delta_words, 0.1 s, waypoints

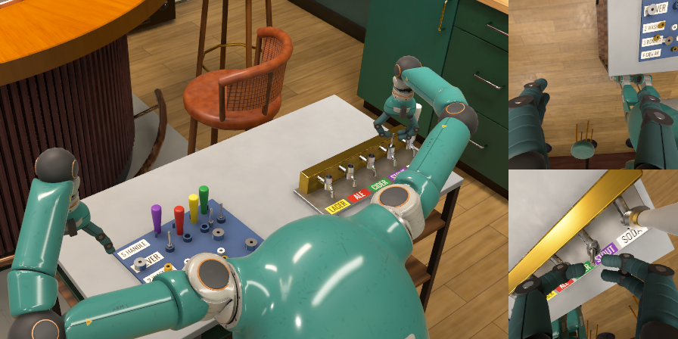R 456 1210 1700, -1 100 1, 100 1 2, 19, tips 0 -19 129, 12 18 131, -12 18 131. L -322 1028 993, 1 100 0, 87 -1 50, 126, tips 0 75 145, 12 -74 147, -12 -74 147. Base. Camera 1335, 2 62 78, 100 -4 0

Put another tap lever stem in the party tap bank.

R left 15 up 22 near 8 tipright 1 open 2t500499500i500501500m500501500 L up 1 tipaway 0 B500500500
